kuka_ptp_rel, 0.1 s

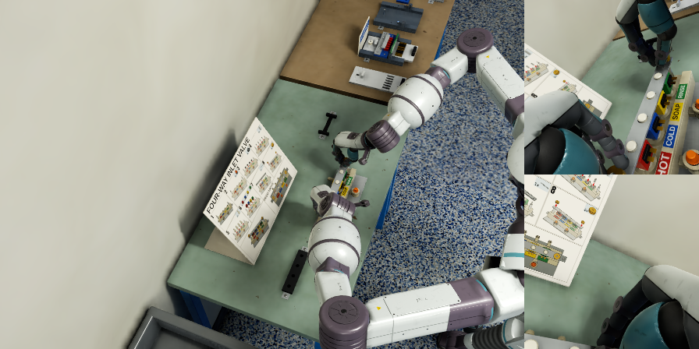R joints 106 57 -101 124 40 -81 95, 659 -222 107, 5 -2 -100, 94 -33 5, 2, tips 32 47 151, 33 64 152, 12 75 155. L joints 118 41 -114 116 56 -39 49, 654 10 105, 3 -3 -100, -72 69 -5, 9, tips 29 -40 152, 38 -71 155, 7 -68 153. Torso joints 504. Base. Camera 335 974 1772, 28 -50 -82, -91 -40 -7

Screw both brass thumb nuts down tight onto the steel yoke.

R: PTP_REL {A1 0.00, A2 -0.04, A3 0.02, A4 -0.05, A5 0.02, A6 0.01, A7 0.00}
R: GRIP(0.2)
R: SET_thumb({thumb_x 1.4, thumb_y -7.5, thumb_z 3.5})
R: SET_index({index_x 0.9, index_y 3.1, index_z 1.2})
R: SET_middle({middle_x 1.1, middle_y 6.0, middle_z 3.0})
L: GRIP(0.0)
L: SET_thumb({thumb_x 4.7, thumb_y -0.7, thumb_z -0.1})
L: SET_index({index_x 0.0, index_y -1.7, index_z 1.1})
L: SET_middle({middle_x 0.3, middle_y 1.1, middle_z -0.1})
